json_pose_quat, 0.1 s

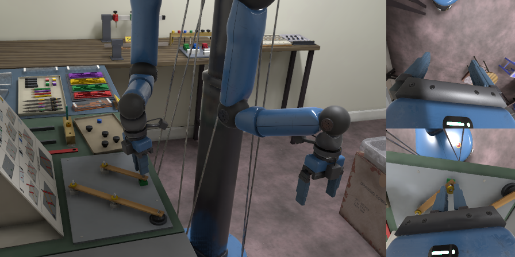R 281 16 869, -17 3 -98, 16 99 0, 18. L 80 498 938, 0 0 -100, -94 34 0, 94. Base. Camera 1044 894 1604, -67 -59 -45, -69 72 7
{"right": {"position": [0.281, 0.016, 0.869], "rotation": [0.087, -0.080, -0.993, -0.008], "gripper": 0.018}, "left": {"position": [0.080, 0.498, 0.938], "rotation": [0.000, 0.573, -0.820, 0.000], "gripper": 0.094}, "base": [0.000, 0.000, 0.000]}

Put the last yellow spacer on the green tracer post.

{"right": {"position": [0.276, 0.017, 0.867], "gripper": 0.012}}
